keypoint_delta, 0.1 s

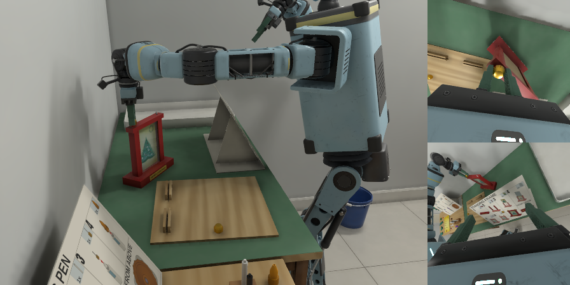R 186 187 1684, -63 68 -38, -7 43 90, 110. L -283 415 1223, 0 100 0, -12 0 99, 25. Base. Camera 652, 0 38 93, 100 1 0

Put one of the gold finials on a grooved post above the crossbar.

R500500500 L500500499512499476488500527 B500500500
